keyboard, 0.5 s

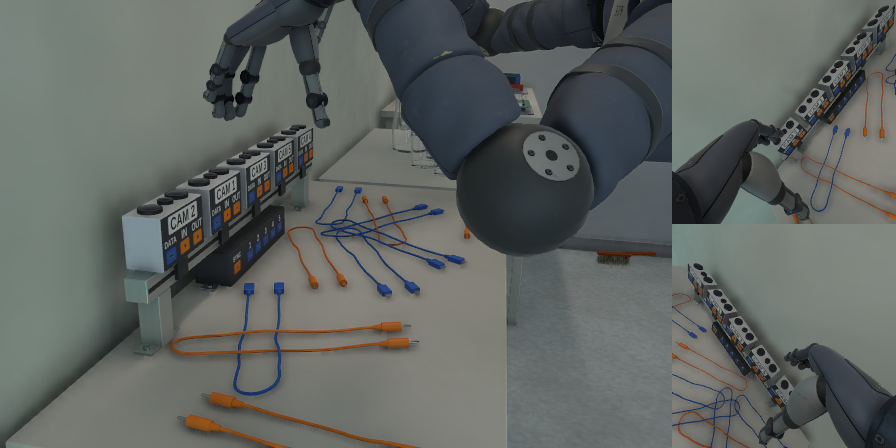R 18 59 1195, 0 100 0, -99 0 -15, 96, tips 15 -12 123, 21 106 124, 4 106 125, -13 107 122, -28 104 102. L -64 107 724, 0 100 0, 84 0 -55, 96, tips 15 12 123, 21 -106 124, 4 -106 125, -13 -107 122, -28 -104 102. Base. Camera 397, 0 31 95, 100 -1 0

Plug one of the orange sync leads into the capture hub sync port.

R> r1 L> d1 s1 B 24 0 -1.6
